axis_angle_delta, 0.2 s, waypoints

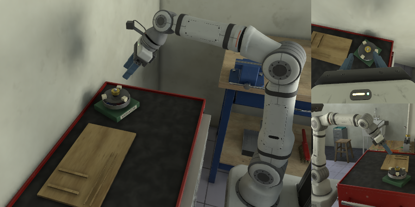R 601 -76 191, 58 19 -79, 31 -95 0, 60. Base. Camera 272 709 708, 21 -75 -62, -96 -28 0

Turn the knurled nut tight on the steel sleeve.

done
